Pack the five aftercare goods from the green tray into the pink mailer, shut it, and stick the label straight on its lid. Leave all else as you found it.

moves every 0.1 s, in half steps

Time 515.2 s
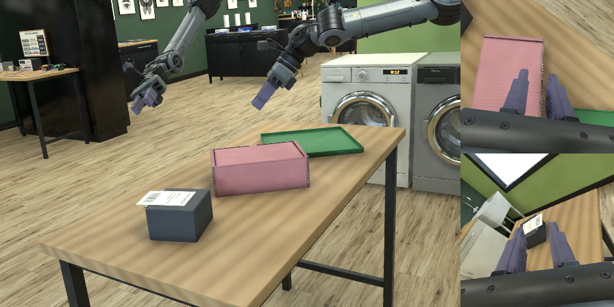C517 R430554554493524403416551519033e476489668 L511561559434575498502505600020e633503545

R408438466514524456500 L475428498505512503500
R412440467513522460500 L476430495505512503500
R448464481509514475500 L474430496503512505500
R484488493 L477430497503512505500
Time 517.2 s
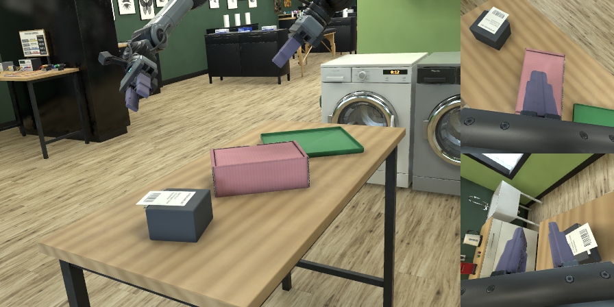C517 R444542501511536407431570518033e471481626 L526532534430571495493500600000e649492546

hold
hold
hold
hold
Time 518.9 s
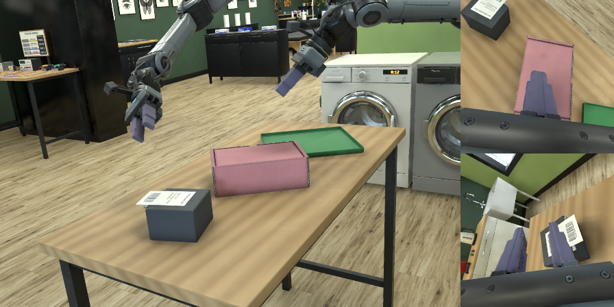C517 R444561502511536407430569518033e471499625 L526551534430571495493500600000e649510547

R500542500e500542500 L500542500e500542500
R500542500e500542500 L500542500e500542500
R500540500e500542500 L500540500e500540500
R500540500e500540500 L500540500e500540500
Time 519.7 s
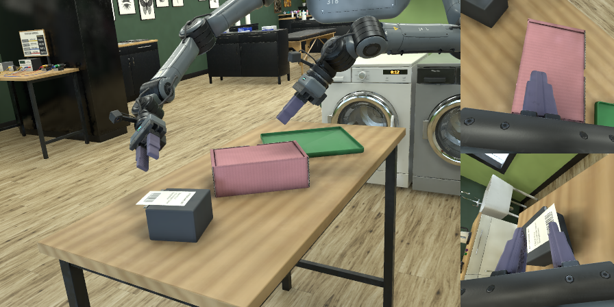C517 R444579502511536407430569518033e471517625 L526569535430571495493500600000e649528547

R500542500e500540500 L500540500e500538500
R500538500e498538500 L500538500e500538498
R500530500e495536505 L500530500e500538498
R500518500e495524505 L500518500e500526498
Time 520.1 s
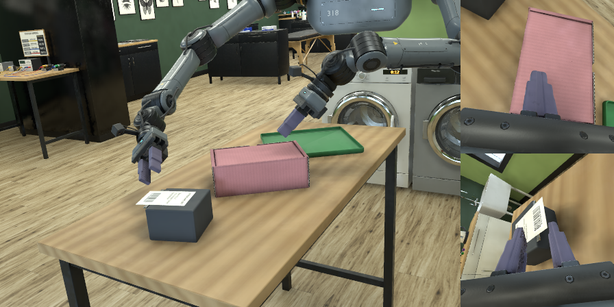C517 R444587502511536407430569518033e471526626 L526577535430571495493500600000e649537546

R500508500e499510502
hold
hold
hold
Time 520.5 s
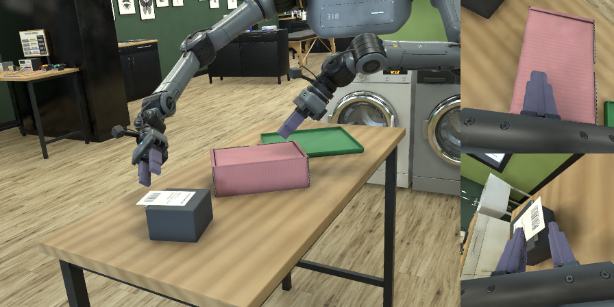C517 R444588502511536407430569518033e471527626 L526578534430571495493500600000e649538546

hold
R504510474 L500502500
R509520451
R513520440
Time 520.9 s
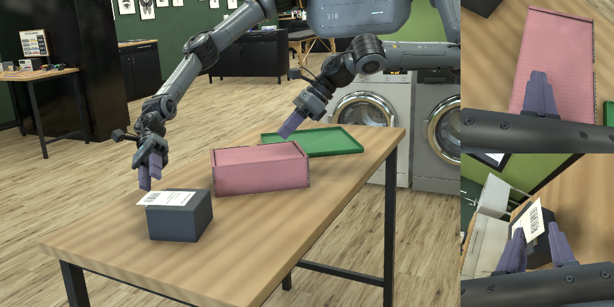C517 R445590497511536407431570518033e474528619 L526578535430571495493500600000e649538546

R510518446
R506510466
R505502485
R503494495
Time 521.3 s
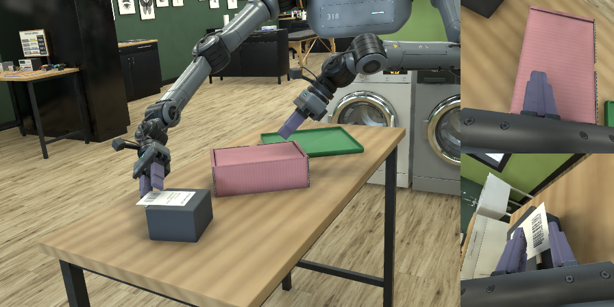C517 R447592488511536407430569518033e482529607 L526578534430571495493500600000e649538546

R503488497
R505484497
R505484497500500500467
R500490500
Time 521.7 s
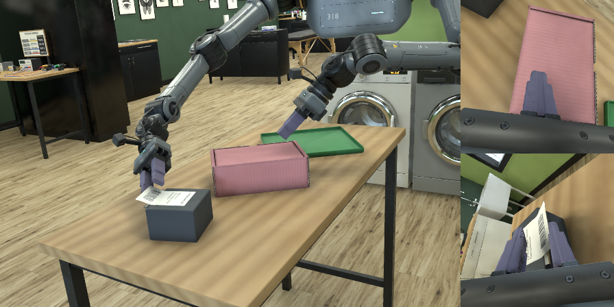C517 R448590488511536407430569518033e479528610 L526578535430571495493500600000e649538546

R495494503
hold
hold
hold
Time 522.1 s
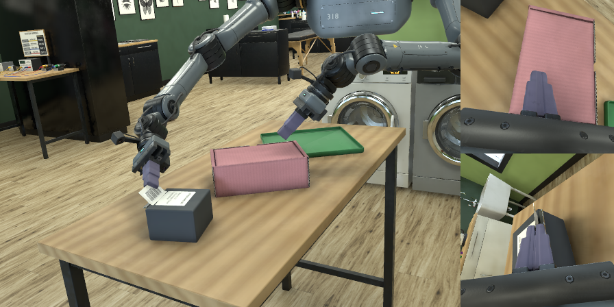C517 R447589488511536407430569519000e479528610 L526578535430571495493500600000e649538546

hold
hold
R501484498
R503466497499500496500
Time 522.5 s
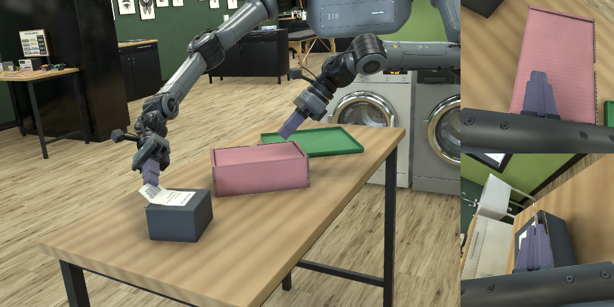C517 R447586488511536407431570519000e478527611 L526578535430571495493500600000e649538546

R500442500496500484500
R495426503492502475500
R504428516492508473500
R522444532493516477500
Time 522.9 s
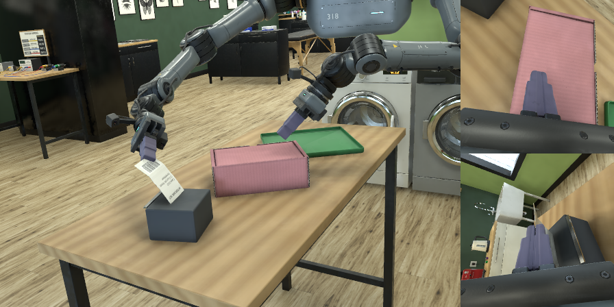C517 R447573489514530406443580517000e472524620 L526578534430571495493500600000e649538546

R540464546492526485500
R552480556494532493500
R562486564495536495500
R568486570493542496500
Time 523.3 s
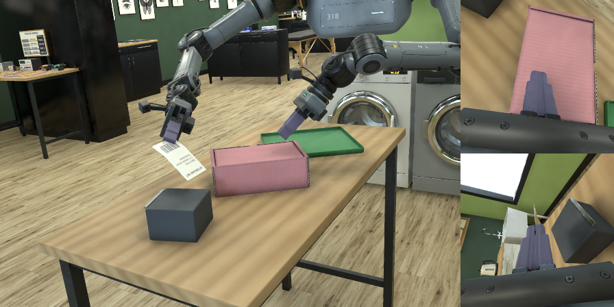C517 R460567503489525404455585527000e467526641 L526578534430571495493500600000e649538546

R573486577493544496500
R578486580493546496500
R576490579495546495500
R577496575495544495500
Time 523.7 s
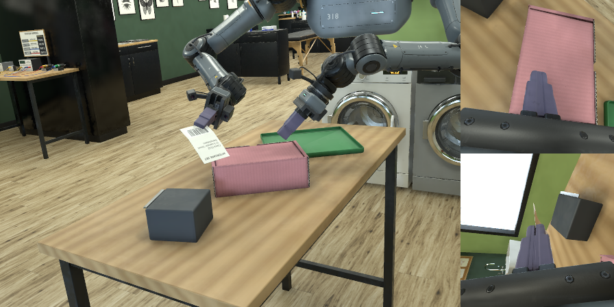C517 R476564521458522412470588536000e470532651 L526578535430571495493500600000e649538546

R577502568495540497500e585610486
R577510566498540499500e623634480
R575518567500538500500e638622468
R570518555502534500500e651604479
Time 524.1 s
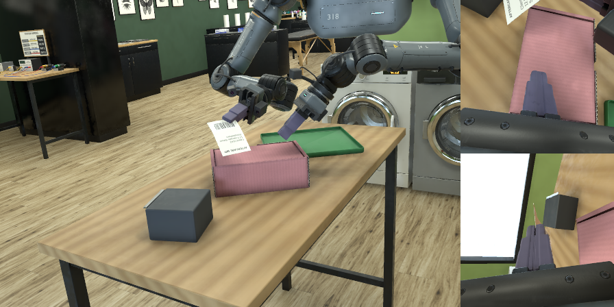C517 R493566536437523426483589542000e492556647 L526579534430571495493500600000e649538546

R562516547502530501500e678594506
R560518546500530502500e694574523
R566520554500532502500e705548526
R573518559503534503500e705522524
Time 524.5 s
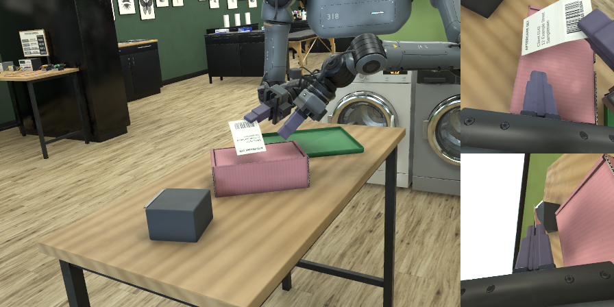C517 R506570548422524443494589546000e532572652 L526578535430571495493500600000e649538546

R555512543503526503500e643502514
R524504515e558496503
hold
R496498499
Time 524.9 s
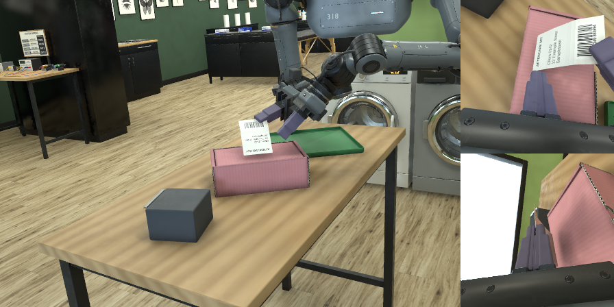C517 R511571551417523450496588547000e550572653 L525578534430571495493500600000e649538546

R502500500
R503508495
R500518490500498498500e511500504 L500500502500498500500
R498526499504498499500e522498515 L494500501
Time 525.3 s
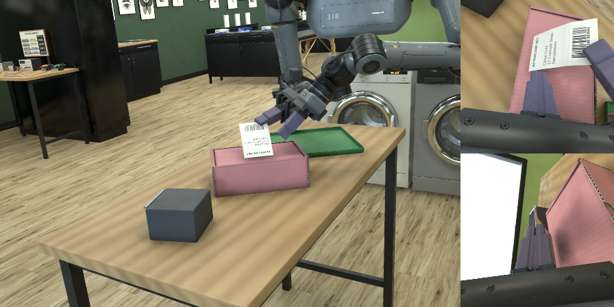C517 R511573550417524449496588547000e551572654 L526578535430571494492500600000e649538546

R500536518513498501500e531494528 L484502500
R500540525521500501500e537492526 L463506498
R499540521525500502500e541492515 L440510500
R498538511519500502500e538492512 L434518499
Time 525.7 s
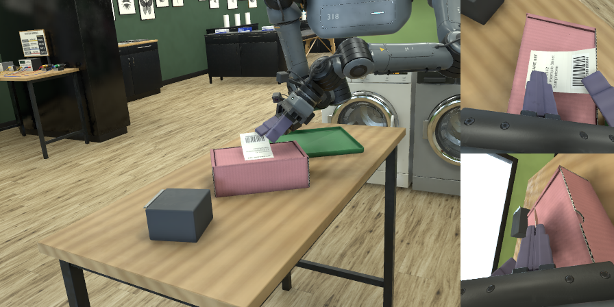C517 R511581554417530453495581559000e559571658 L518580534430571494492500600000e641537547

R499536506e523494511 L439530502
R501526504e508496508 L457540502
R500510502500500500513 L478542503
R500498498 L494532499
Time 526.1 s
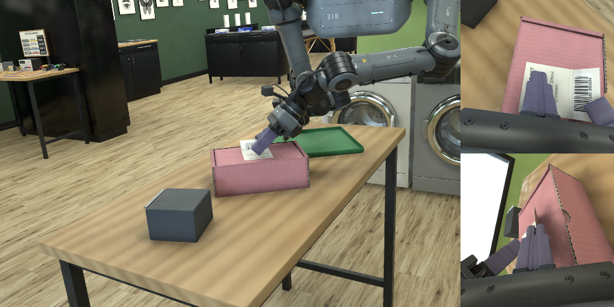C517 R511587555417531454495579562000e562570660 L508588535430571494492500600000e632537550

R501494496 L502518500
R501492496 L504510499
hold
hold
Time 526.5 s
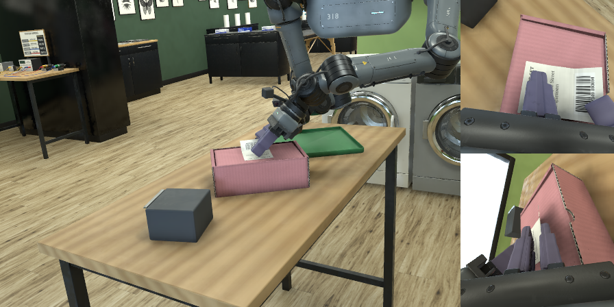C517 R511585555417531454495579561013e562569659 L508589535429570494492500600000e632538551

hold
hold
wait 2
R499500502
R499500504
